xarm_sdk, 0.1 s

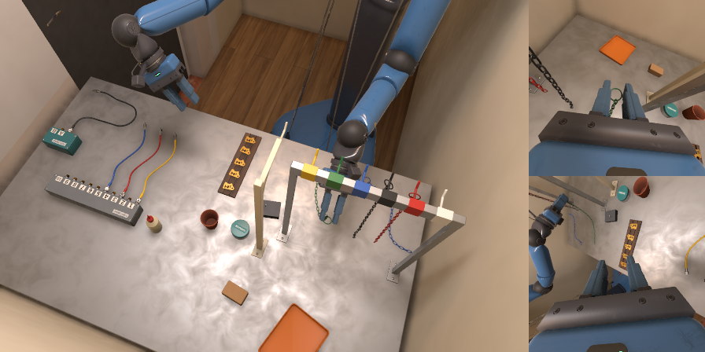R 699 -121 279, -9 64 -76, 62 -57 -54, 36. L 670 350 164, 77 34 -54, 45 -89 9, 24. Base. Camera 1061 459 1119, -35 -30 -89, -65 76 0
right.set_servo_cartesian([699.4, -121.5, 279.1, -144.6, -20.2, 33.7])
right.set_gripper_position(322)
left.set_servo_cartesian([669.7, 350.0, 163.9, 170.6, -57.0, 34.8])
left.set_gripper_position(214)
base.move(0.0, 0.0, 0.0)

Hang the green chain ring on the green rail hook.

right.set_servo_cartesian([699.5, -122.1, 278.9, -144.6, -20.3, 33.7])
left.set_servo_cartesian([645.1, 339.9, 208.0, 165.5, -62.5, 43.0])
left.set_gripper_position(171)
base.move(0.1, -0.1, 0.0)
